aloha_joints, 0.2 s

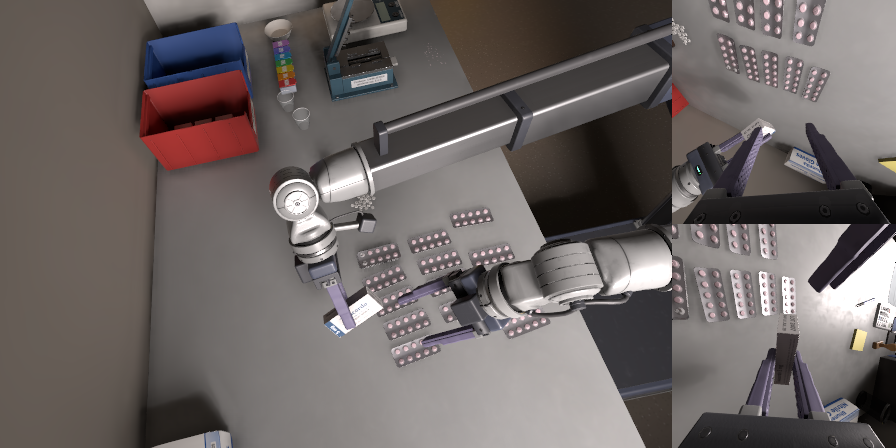R joints -9 201 196 30 -94 8, 802 73 97, -14 48 -87, 0 87 48, 21. L joints -3 44 48 8 -49 27, 696 113 125, 65 -14 -75, -30 85 -42, 62. Torso joints 554. Camera 782 308 790, 1 -51 -86, -98 17 -12
[-0.049, 0.044, 0.048, 0.146, -0.858, 0.469, 0.78, -0.162, 0.201, 0.196, 0.521, -1.635, 0.143, 0.27, 0.554]

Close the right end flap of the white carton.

[-0.088, 0.045, 0.049, -0.047, -0.886, 0.513, 0.82, -0.166, 0.204, 0.199, 0.515, -1.645, -0.024, 0.23, 0.554]
